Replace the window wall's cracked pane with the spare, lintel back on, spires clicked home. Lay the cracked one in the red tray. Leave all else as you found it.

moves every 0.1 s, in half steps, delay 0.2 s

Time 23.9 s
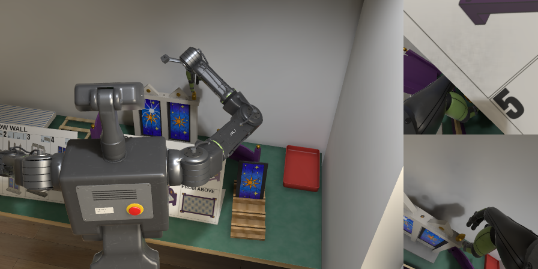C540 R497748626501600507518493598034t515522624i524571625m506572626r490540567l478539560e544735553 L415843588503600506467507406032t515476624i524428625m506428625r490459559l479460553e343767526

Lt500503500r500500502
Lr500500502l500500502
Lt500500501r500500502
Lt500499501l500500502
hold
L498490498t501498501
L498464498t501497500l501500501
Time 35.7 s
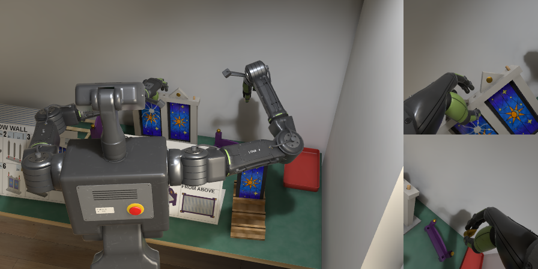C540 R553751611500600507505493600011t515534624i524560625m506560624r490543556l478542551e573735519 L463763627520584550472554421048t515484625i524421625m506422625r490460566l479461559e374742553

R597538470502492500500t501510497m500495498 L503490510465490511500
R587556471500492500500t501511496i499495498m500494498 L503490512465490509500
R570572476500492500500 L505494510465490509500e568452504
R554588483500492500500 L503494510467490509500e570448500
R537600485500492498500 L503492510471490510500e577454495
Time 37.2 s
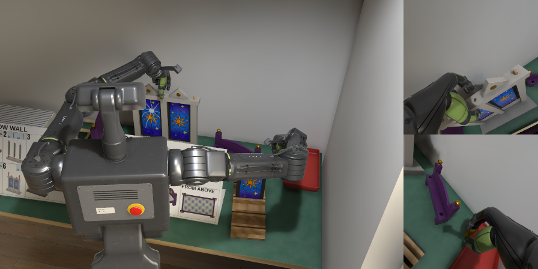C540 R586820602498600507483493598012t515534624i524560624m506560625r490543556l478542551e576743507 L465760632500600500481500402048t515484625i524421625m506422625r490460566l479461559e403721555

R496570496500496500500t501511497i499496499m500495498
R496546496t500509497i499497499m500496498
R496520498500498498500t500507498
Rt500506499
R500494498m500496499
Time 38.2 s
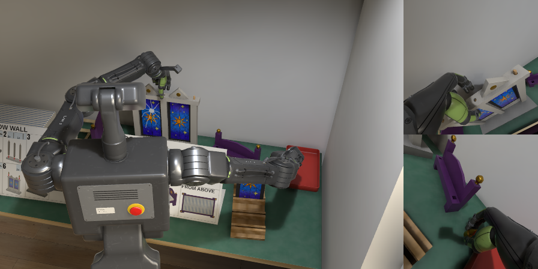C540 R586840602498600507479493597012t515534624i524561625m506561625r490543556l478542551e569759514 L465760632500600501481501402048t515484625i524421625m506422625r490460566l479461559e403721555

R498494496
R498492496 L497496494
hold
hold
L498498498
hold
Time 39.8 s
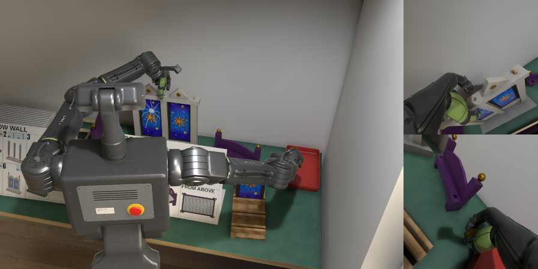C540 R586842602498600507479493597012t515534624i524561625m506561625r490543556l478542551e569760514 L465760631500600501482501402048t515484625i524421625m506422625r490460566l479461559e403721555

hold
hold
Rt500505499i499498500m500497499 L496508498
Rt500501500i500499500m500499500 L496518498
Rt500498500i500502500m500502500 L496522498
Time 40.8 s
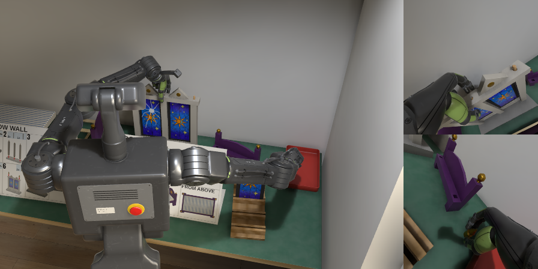C540 R586842602498600507478493597020t515530624i524564625m506565625r490543556l478542551e569760514 L465765632500600500481500402048t515484625i524421625m506422625r490460566l479461559e403724556

Rr500498506l500500503 Lt500491500i500506500m500506500
Rt500499501r500500504 Lt500486500i500512500m500512500
Rr500501503l500500502 Li500512500
Rr500500502 Lt500494500i500506500
Lt501494498i499503499m500502499
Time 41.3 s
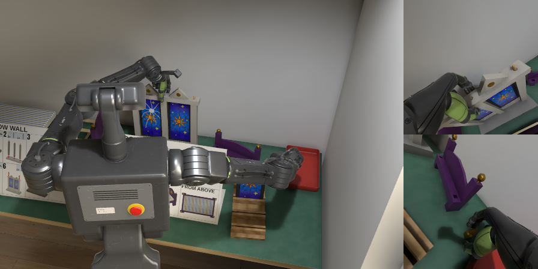C540 R586842601498600507478493597035t515522624i524572626m506572625r490541564l478540557e569760514 L465765632500600501481501402036t515478625i524427626m506427625r490460566l479461559e403724556

Rl501500501 Lt502480494i498508498m500507497r500500498l500500499
Lt503469488i498514496m499513495r500500497l500500497
Lt503466487i498517495m499515494
Rl500499501 Li498518494m499517493r500500497
Lr500500497l501499498
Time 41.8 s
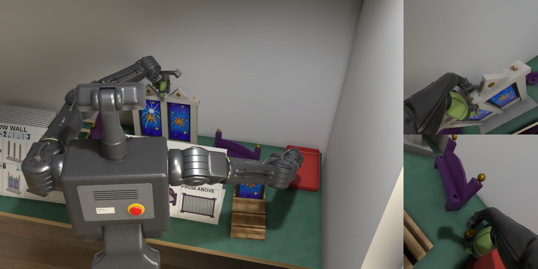C540 R586842602498600507478493597035t515522625i524572626m506572625r490541566l479540559e569760514 L465765632500600501481501402026t515473624i524431626m506431625r490460564l479460558e403724556

Ll501499498
Li498517495m500516494r500500497l501499498
Lt504468487m500515494l500500498
Lr500503498l500500498
hold
hold
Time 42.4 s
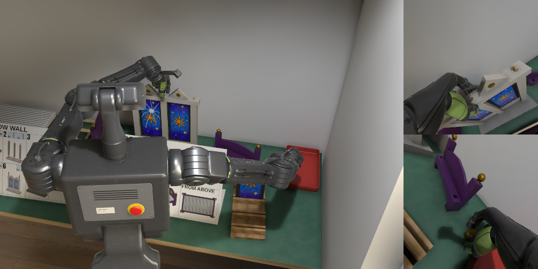C540 R586842602498600507478493597035t515522625i524572626m506572625r490541566l478539560e569760514 L465765632500600501481501402026t515473624i524432625m506432625r490460560l479459554e403724556

hold
hold
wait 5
R498466498500502500500 L498484496
R498432498500504500500 L498470496
R500404496500504500500 L498462496
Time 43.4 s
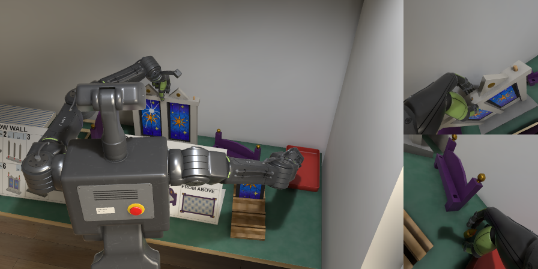C540 R586842602498600507478493597035t515522625i524572626m506572625r490541566l478539560e569760514 L465765632500600501481501402026t515472624i524431625m507431625r490463559l479460552e403724556

R498392496500504500500 L496462496
R498384498500506500500 L496456496
R498382500500506500500 L492448497
R498382500500506502500 L472442498501500494500e480460496
R498384498500506502500 L444442495499500488500e442464501
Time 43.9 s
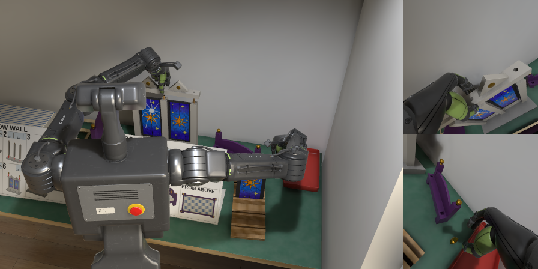C540 R586815601499600507483493598035t515522625i524571626m506572625r490541566l478539560e576743507 L465755632500600500481500402026t515472624i524431625m507431625r490463559l479460552e404720555

R496382498500506500500 L408458496498498482500e401488504
R494382497500506500500 L388480496496498478500e384512500
R492384499500504500500 L378492498496500476500
R490386501500504500500 L380494496494500473500
R480388504500506502500 L382492496496498474500
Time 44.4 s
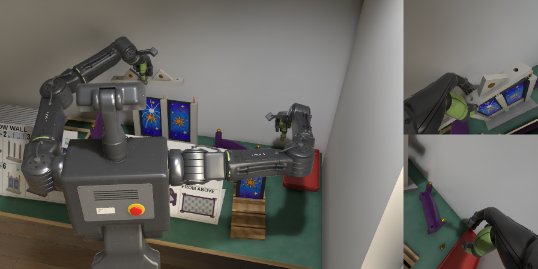C540 R586784601499600507489493599035t515522625i524571626m506572625r490541566l478539560e579731500 L446745632514599499482502402026t515472624i524431625m507431625r490463559l479460552e384715555

R465392507500508502500 L382492496496498476500
R443404511500506500500 L382492496496500476500
R424416516500506500500 L380494498496500476500
R410436520500508500500 L380494498496498476500
R400454524500508500500 L382494496494498475500
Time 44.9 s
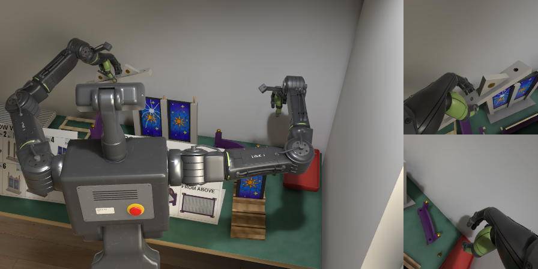C540 R576757604499600507494493600035t515522625i524571626m506572625r490541566l478539560e579730502 L415744631537593496483502401026t515472624i524431625m507431625r490463559l479460552e356724548

R391472525500506500500e478516564 L382494496496500476500
R390484525500506500500e474510568 L384494496496500476500
R390492525 L390494497496498476500
R390496525500504500500 L398496495496498478500
R388498525500506500500 L420496495497500484500
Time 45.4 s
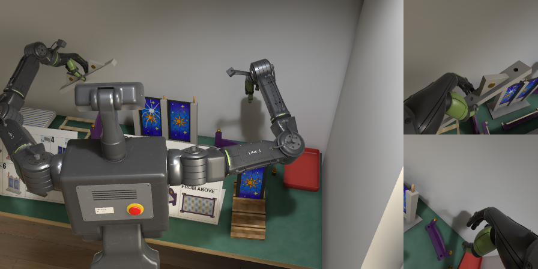C540 R549748611500600507501493600035t515522625i524571626m506572625r490541566l478539560e574734517 L385742631557582493485502401026t515472624i524431625m507431625r490463559l479460552e343730540

R388498525500506498500 L444496497499500490500
R390498525500506498500 L474496498501500494500
R390498525500506500500
R390498525500504500500 L500498496
R390498523500504500500e428492568
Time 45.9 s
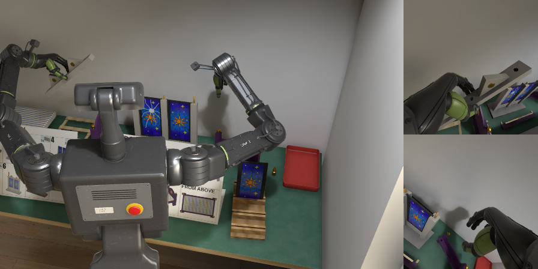C540 R519748618501600507507493599035t515522625i524571626m506572625r490541566l478539560e562738536 L369742631567574492485502401026t515472624i524431625m507431625r490463559l479460552e342730539

R390496523500506500500
R392496523500506500500
R391498525500504500500
R391498525502504500500
R392498523502506500500
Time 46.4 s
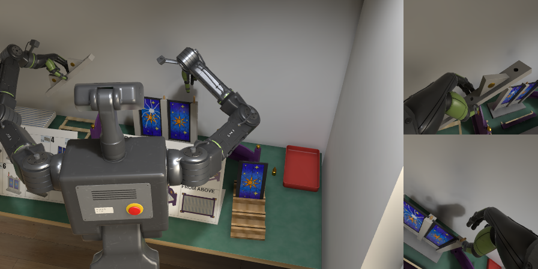C540 R490748625500600507512493599035t515522625i524571626m506572625r490541566l478539560e543737554 L369742630566574492485502401026t515472624i524431625m507431625r490463559l479460552e342731539

R392498523502506500500
R392496523502506500500
R396504523500506500500
R420526517e425494510
R451552510502502500500
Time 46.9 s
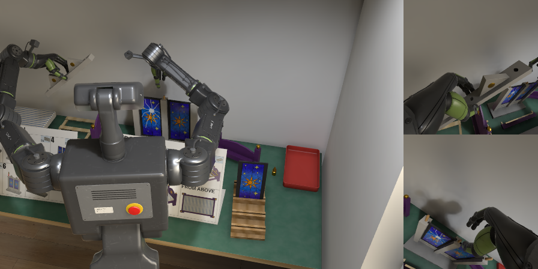C540 R460748633501600507517493598035t515522625i524571626m506572625r490541566l478539560e516733564 L369742631566574492485502401026t515472624i524431625m507431625r490463559l479460552e342731539

R482556504
R498548500
R504524496
R504508496
R502498496
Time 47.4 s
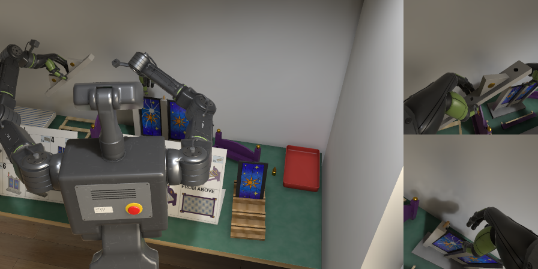C540 R450760635501600507518493598035t515522625i524571626m506572625r490541566l478539560e505736565 L369742631566574492485502401026t515472624i524431625m507431625r490463559l479460552e342731539

hold
L502496496
R504498498
hold
hold
hold
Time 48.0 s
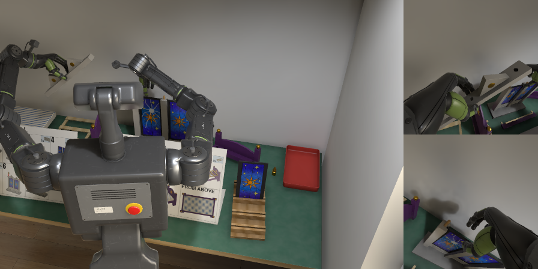C540 R450760635501600507518493598035t515522625i524571626m506572625r490541566l478539560e506737565 L369742630567574492485502401026t515472624i524431625m507431625r490463559l479460552e342730539

hold
R504498496 L504496496
R506500497 L508496497
hold
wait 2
R502514498t500503500i500497500m500498500
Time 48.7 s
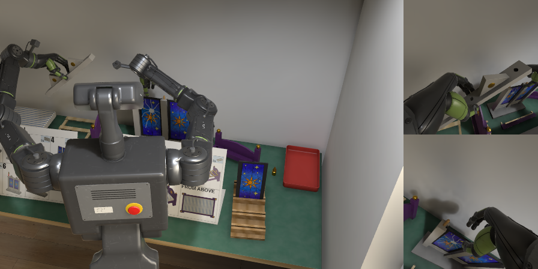C540 R451761635501600507518493598035t515522625i524571626m506572625r490541566l478539560e506738565 L370742631566574492485502401026t515472624i524431625m507431625r490463559l479460552e342731539

R504532498t501504499i500498499
R504542498t501509498i500495499m500496499r500500499l501501498
R502540500t500503500i500498500m500499500r500499500l501500500
R502536498t500506499i500497500m500498499r500500499l500500499
R504528498t499498501i500500501m500498501r500500501l500500501
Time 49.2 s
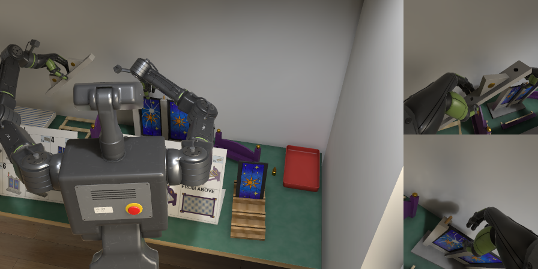C540 R451766635501600507518493598028t515526624i523569625m506570625r490541566l479539559e507741565 L369742631567574492485502401026t515472624i524431625m507431625r490463559l479460552e342731539

R502516498t500503500i500498500m500497500r499500500
Rt500497501i500501500m500499501r500500501
hold
hold
Rt500505500i500496500m500495500
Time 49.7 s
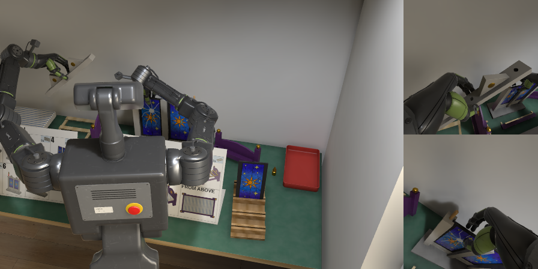C540 R451773636501600507518493598024t515528624i523567625m506567626r490540566l479539560e507745564 L370742631567574492485502401026t515472624i524431625m507431625r490463559l479460552e342731539

Rm500494500
hold
Rt500505500i500495500m500494500
Rt500504500m500494500
Rt500504500i500495500m500494500
Rt500505500i500495500m500494500
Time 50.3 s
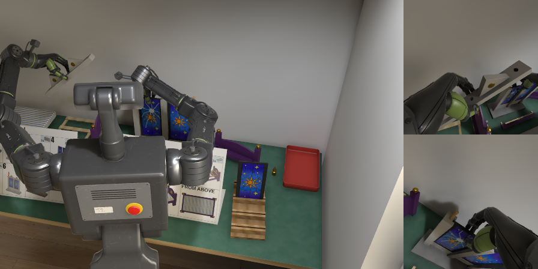C540 R451773636501600507518493598014t515533624i524563625m506561626r490540566l479539560e507745564 L370742631567574492485502401026t515472624i524431625m507431625r490463559l479460552e342731539

Rt500505500i500495500m500494500
Rt500505500i500495500
Rt500502500i500495500m500499499
Rt500505498i500499499m500497498
Rt501512496i499496498m500493496r500500498l500500498
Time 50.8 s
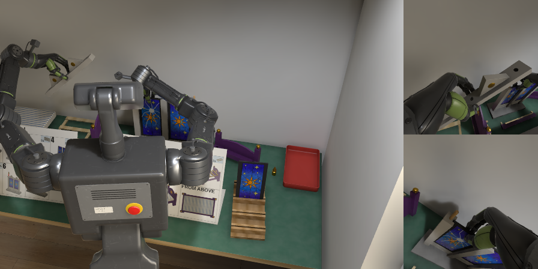C540 R451773636501600507518493598000t515539625i524555626m506553626r490540566l479539560e507745564 L370742631567574492485502401026t515472624i524431625m507431625r490463559l479460552e342731539

Rt502519493i498494497m499490495r500500497
Rt502520491i498491496m499489494l501500497
Rt502519492r500500497
Rm499488494r500500497l501501497
Ri498492497
